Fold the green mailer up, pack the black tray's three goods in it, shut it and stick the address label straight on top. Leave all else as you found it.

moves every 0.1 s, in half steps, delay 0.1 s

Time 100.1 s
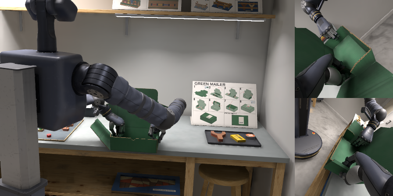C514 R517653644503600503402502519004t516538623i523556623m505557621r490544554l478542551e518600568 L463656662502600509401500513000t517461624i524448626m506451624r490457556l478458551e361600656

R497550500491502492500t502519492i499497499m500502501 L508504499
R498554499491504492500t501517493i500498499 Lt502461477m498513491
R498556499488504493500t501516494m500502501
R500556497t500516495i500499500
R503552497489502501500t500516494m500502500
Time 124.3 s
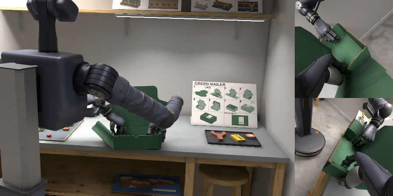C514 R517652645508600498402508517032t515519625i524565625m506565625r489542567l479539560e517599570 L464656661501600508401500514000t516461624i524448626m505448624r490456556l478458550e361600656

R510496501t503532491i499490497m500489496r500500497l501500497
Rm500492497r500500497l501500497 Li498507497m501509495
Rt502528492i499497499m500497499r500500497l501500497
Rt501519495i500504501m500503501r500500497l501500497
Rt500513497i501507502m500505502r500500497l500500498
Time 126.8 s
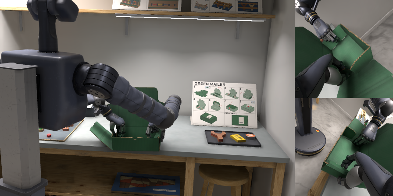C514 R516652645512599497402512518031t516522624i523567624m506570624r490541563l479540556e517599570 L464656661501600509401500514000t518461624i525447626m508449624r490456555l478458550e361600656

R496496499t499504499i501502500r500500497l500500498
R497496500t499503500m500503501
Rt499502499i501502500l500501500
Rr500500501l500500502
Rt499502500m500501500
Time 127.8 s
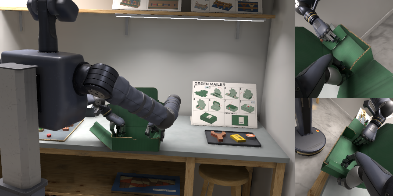C514 R515652645513599497402513518038t515520625i524571625m506575625r490541561l478540555e517599570 L464656661501600508401500514000t518461624i525447626m507450624r490456556l478458550e361600656

R500506500500498497500t500500499i500501500m500501500
R502502501t500499500i500501500m500501500
R502498501t500494500i500508500m500506500r500500501l500500501
R502490501500500503500t500492500i500511500r500500502l500500502
R503488500501500506500i499511500r500499503l501499503
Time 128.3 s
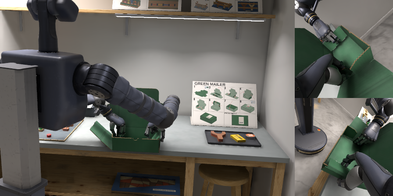C514 R515653646514599497402515516047t514516624i524577625m506579625r490541561l478540555e517599571 L464656661501600509401499514000t518461624i525447626m507450624r490456556l478458550e361600656

R503492500i499504500r500499503l501499503
Rt501499500i500499500r500500502
Rr500500502l500500502
Ri500498500m500499500
hold
Rr500500501
Lt502483494
hold
Rm500498500
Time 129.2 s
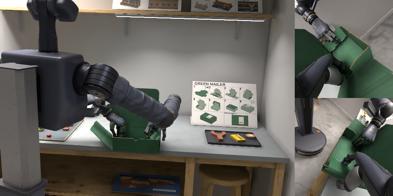C514 R516651646512599497402512516056t515511624i524582625m506582625r490540566l479539559e517599571 L464656661501600508401499514000t518461625i525447626m507450623r490456556l478458550e361600656

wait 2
R502502501500500503500t500504500i500498500
R503502503501498506500t500508500i500496500m500496499r500500498l500500499
R503502503502498507500l500500498
R503502503501498506500t500505500r500500497
R503502503501498506500
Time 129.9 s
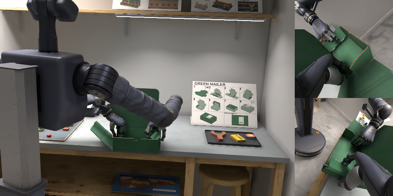C514 R516652646508600498402508516046t515518624i524578625m506580625r490540564l478539558e516599572 L464656661501600508401500514000t518461625i525447626m507450623r490456556l478458550e361600656

R503502505502498504500m500499500l501501499
R502502504502498504500
R503502503
R503504503500498497500 Lt501483493m498507496
R504504501498498493500t500505500i500496500m500495500
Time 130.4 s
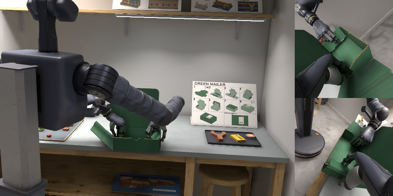C514 R516652647505600499401505514044t515519624i524578625m506579625r490540563l479540557e516598574 L464656661501600508401500514000t518461624i525447626m507450623r490456556l478458550e361600656

R504504501499500492500
R503504500499500492500i500495500m500495500
Rt500504499i500495499m500495499 Lm499506497
Rt500504499m500495499
R500500500i500496499 L500500500
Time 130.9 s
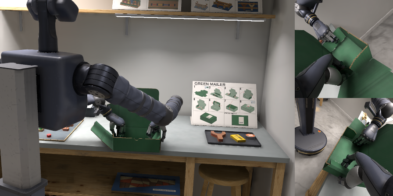C514 R517653647511599498401511513034t515525624i524573625m506574625r490540563l479540557e516598574 L464656661501600508401500514000t518461624i525447626m506450624r490456556l478458550e361600656

Rt500504499m500496500
Rt500506499i500497500m500496500
Rt501507499m500496500
Rt501509498i499497500m500495499r500501499l500500499 Lt500484494i498508497
Rt501511498i499496500m499494499
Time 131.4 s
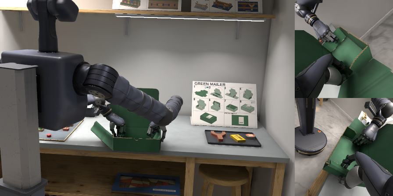C514 R517653647510599498401511513029t515526624i524569625m507571625r490540563l479540557e516598574 L464656661501600508401500514000t518461624i525447626m506450624r490456556l478458550e361600656

Rt501512497i499495499m499494498
Rt501512497i500495499m500494498r500500499
R499502502500500497500t501514496i500495499m500494498l500500499 Lt501474488i496512495m499510495r500501501l501500501
R502504501501498493500t501515496i500495499m500494498 L499502502t504462478i493519491m499516490
R504504501499498492500t501516496m500494499r500500499 Lt504460476i493520490
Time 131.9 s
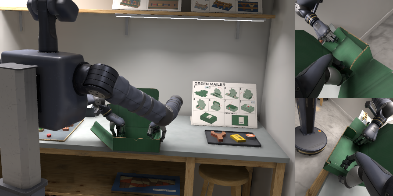C514 R518653647512599498402512513023t516529623i523566624m506567624r490541561l479540555e516598574 L464656661501600508401500514000t518461624i525447626m504451623r490457556l478458551e361600656

R503504500499500494500t500516495i499494499m500493498 Lm501514491
R502504501t500516495i499493499m500491498 Li492519491m500515490
Rt500517494i499492498m499490497l500500499 L499504502500500500500i493520490m499516490r500500499
Rt500519494i499491498m499490497r500500499
Rt501520493m499489496
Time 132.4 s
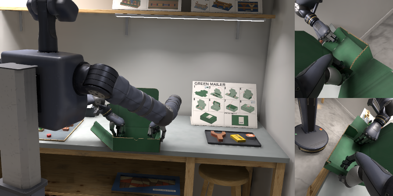C514 R518653647515599498402515512019t516531623i523564625m506566625r490541560l478540555e516598574 L463656661501600509401500514000t519460624i526447626m506451623r490457556l478458551e361600656

Rt501521493i499491498
Rt501522492i499490497m500488495
Rt501523491i499489496m500487495
Rt501525491i499488496m499486495r499501499l501501499
hold
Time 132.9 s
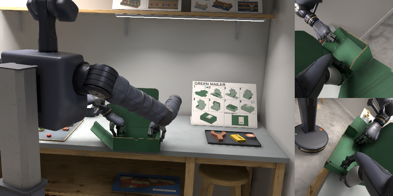C514 R518653647515599498402515512017t516532623i523564625m507566625r490541560l478540554e516598574 L463656661501600509401500514000t519460624i525447626m506451624r490457556l478458551e361600656

Rt502527489i498488496m499486494
hold
R502504501t502528488i498487496m499484493r500500499l500500499 Lt502461477i493521490
Rt502529487
R500502500500500503500t503529487i498486495m499483493
R502502501501500506500t503530486i498485495m500483492
R502502501501500508500
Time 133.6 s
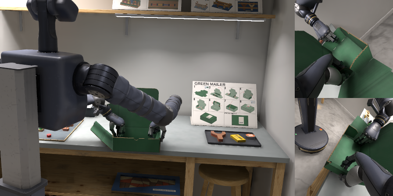C514 R518653647514599499402514512016t515533623i523563625m506565625r490542558l478541553e516598574 L463656661501600509401500514000t518460624i525447626m506451624r490457555l478458551e361600656

R503502500501500511500t503532485i498484494m499482491r500501499
R503500500503500513500
R503500500501500514500t504533484i498483493m499482491l500501499
R503502503501500514500
R504502501501500514500t505535482i498483493m499482491r500500499
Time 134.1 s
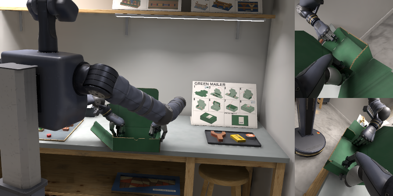C514 R519653647504600500401504512014t515534623i523563625m506564624r490543557l478541552e515597575 L463656661501600509401500514000t518460624i525447626m506451624r490457555l478458551e361600656

R503502500500502513500
R503502500500502513500
R504502501501500514500
R504502501501500514500
R504502501501502514500
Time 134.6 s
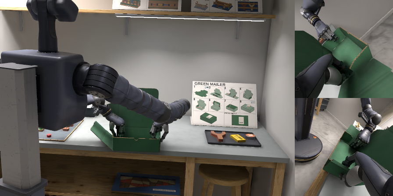C514 R519653647492600501401492511013t515534623i523562624m505563624r490544557l478542551e514595579 L463656661501600509401500514000t518460624i525447626m506451624r490457555l478458551e361600656

R504502501500502513500 Lt501461477
L502502501
hold
R501504498
hold
hold
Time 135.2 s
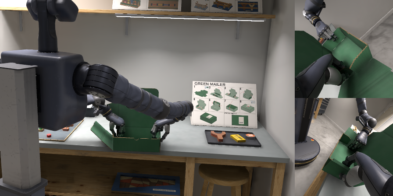C514 R519653647485599502402485511013t515534623i523561624m505562624r490544557l478542551e513593582 L463656661501600509401500514000t518460624i525447626m506451624r490457555l478458551e361600656

R498504499498502490500
R496506499495502478500
R494506498495502472500
R493508499496502471500
R493508499496502471500
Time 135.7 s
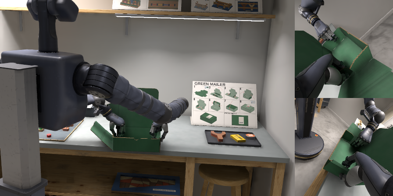C514 R519653647501600501401501511012t515534623i523560624m505562623r490543556l478542551e515596577 L463656661501600509401500514000t518460624i525447626m506451624r490457555l478458551e361600656

R494510501496502473500
R498510499497502487500t505537481i499488496m500486494
R503508500497500503500 Lt500462477
R504506498498500512500
R504506498500502513500
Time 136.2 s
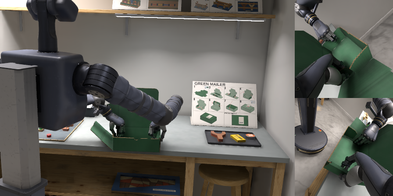C514 R518653647511599499401511511012t515533623i524559623m505561622r490543556l478542551e516598574 L463656661501600509401500514000t518460624i525447626m506451624r490457555l478458551e361600656

R504506498501502514500
R504506498501500514500
R503506500500500513500
R503506500500500513500
R501504498501500514500i497486494m500485493
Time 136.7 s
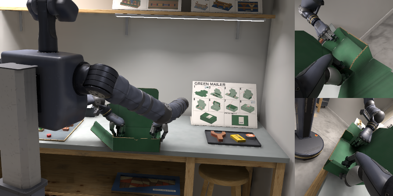C514 R519653647497600500401497512011t515535623i524560624m505562623r490543556l478542551e515596577 L463656661501600509401500514000t518460624i525447626m506451624r490457555l478458551e361600656

R504504498501500514500
R504504498501500514500
R503504500501502514500
R503504500499502510500
hold
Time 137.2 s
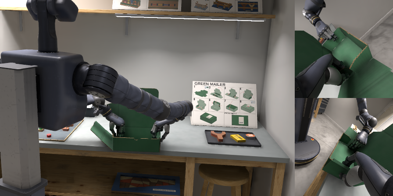C514 R519653647486599503402485512011t515535623i523560624m506561624r490544557l478542551e513594581 L463656661501600509401500514000t518460624i525447626m506451624r490457555l478458551e361600656

hold
R500506503498500496500
R499508504496500492500
R498510506498500490500 Lt500462478i493522489m499515490
R499514507496500492500
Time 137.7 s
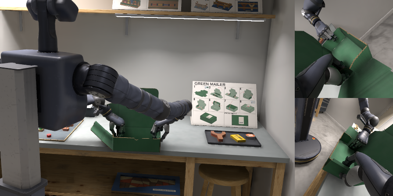C514 R519653648490599502401490511011t515535623i523560624m506561624r490544556l478542551e513594581 L463656661501600509401500514000t518460624i525447626m506451624r490457555l478458551e361600656

R499518504498500493500
R500524503497502495500
R502528501495502496500
R502532501495500496500t505534482i498485494m499485493
hold
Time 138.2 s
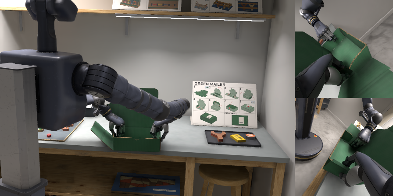C514 R519653648496600502401495510010t515536623i523560624m506561623r490544555l478542551e513594581 L463656661501600509401500514000t517460624i524447626m505451623r490457555l478458551e361600655

R502532501496502499500
hold
hold
R502536501t504531484i498486495m500487494r500500501
R502540501t503526488i499489496m501489496
Rt503522490i499491497m501491497
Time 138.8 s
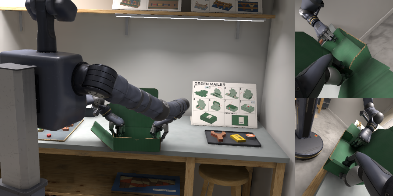C514 R519653648496600503401496510010t515536623i523560624m505561623r490544555l478542551e513594581 L463656661501600509401500514000t517460624i524447626m505451623r490457555l478458551e361600655

Rt502519492i499493498m500493498
Rt502518493i499494498m499494498 Lt499462478i493523488
Rt501516494i499495498
Rt501515495m500495499
Ri499495499
Rt501514495i499496499m500496499
hold
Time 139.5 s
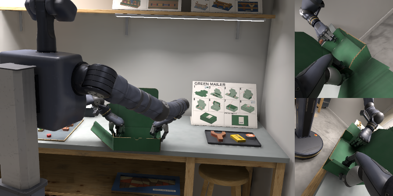C514 R519653648497600504401496510012t516534623i523560624m507561623r490543554l478542551e513595580 L463656661501600509401500514000t517460624i525448626m505451623r490457555l478458551e361600655

Rt501514496
Ri500496499
Rt500512496i500497499m499497499
R503540500t500509498i500498500m499498500
R501540498t500507498i500499500m500499500
Rt500505499i500499500m500499500
Rt500505499i500501500m500500501
R504540498t500505499
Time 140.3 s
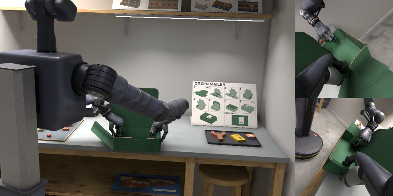C514 R519654649497600504401497510014t516532623i523561624m506562623r490543553l478542551e513595580 L463656661501600509401500514000t517460624i525448626m505451623r490457555l478458551e361600656

Rt500505499
Rt500504499
Rm500500499r499500504
hold
Rl501499501
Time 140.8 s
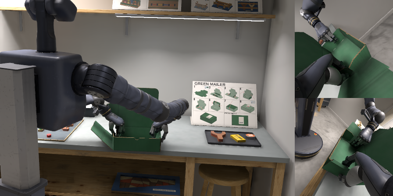C514 R519654649497600505401497510016t516531624i523562624m506563624r490543553l478542551e513596580 L463656661501600509401500514000t517460624i525448626m505451623r490457555l478458551e361600656

Rt500504499m500499500
Rr500500505
R504536498t500508498i500498500m500497500r500499505l501500501
R504532498490500499500t502520493i499492498m500492497r500499506l501500502
R501526498488500495500t504534484i498485494m499485493l501500501
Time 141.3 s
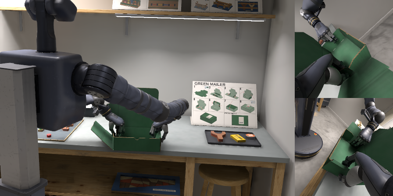C514 R519654649498600505401497510016t516532624i523562625m506563624r490542553l478541552e513596580 L463656661501600509401500514000t517460624i525448626m505451623r490457555l478458551e361600656

R500520500488502495500t505537481i498484493m499484492r500500504
R500516500490502497500t505537481i498485494m499485493r500500503l500500499 L503506505
R499512502491502495500t505537481l500501498 Lm499514491
R499510502t505537480i497485494m499485493 L503506503
Rr499500502
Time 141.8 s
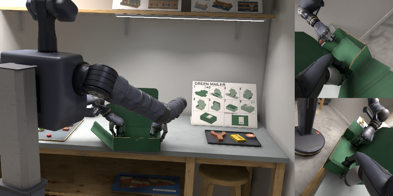C514 R519654649504600503401503509007t516535623i523557623m506558623r490543554l478542552e514597578 L463656661501600509401500513000t517460624i525448626m506451623r490457555l478458551e361600656

hold
R500510500494502501500
Lm498513492
hold
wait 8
R500510500496502505500
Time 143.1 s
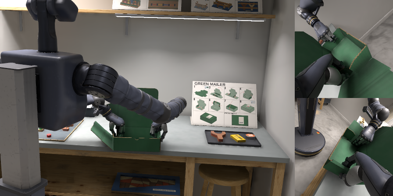C514 R519654649504600502401503510007t515535623i522556623m504557623r490543554l478542551e514596578 L463656661501600509401500513000t517460624i525448626m506451623r490457555l478458551e361600655

R502508501497502510500
R503506500497502513500
R503506500497502513500
R503506500497502513500
R503504500497502513500
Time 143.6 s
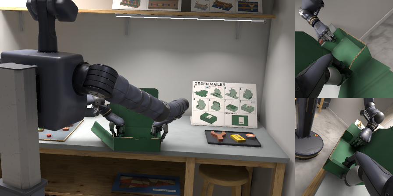C514 R519653649496600503401496509007t515534624i522555623m504556623r489544555l478542551e513595580 L463656661501600509401500513000t517461624i525448626m506451623r490457555l478458551e361600655

R503504500496502515500t505539479
R503502500496502515500
R504502498497502516500
R503502497497504516500
hold
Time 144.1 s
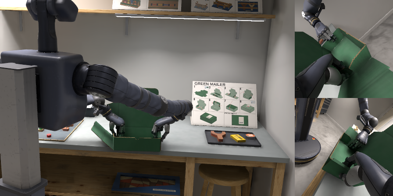C514 R519653649486599503401486508007t515534624i522555623m504556623r489544556l478542551e511591586 L463656661501600509401500514000t517460624i525448626m506451623r490457555l478458551e361600655

hold
hold
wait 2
R498504499
hold
hold
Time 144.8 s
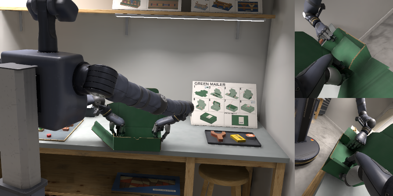C514 R520653649484599503402484509006t515534624i522555623m504556623r489544556l478542551e510589588 L463656661501600509401500514000t517461624i525448626m506451623r490457555l478458551e361600656

R497504497495502491500
R496506499494504479500i498489495
R494506498492504475500 Li492524487
R493506499492504475500e514512470
R493506499493504474500
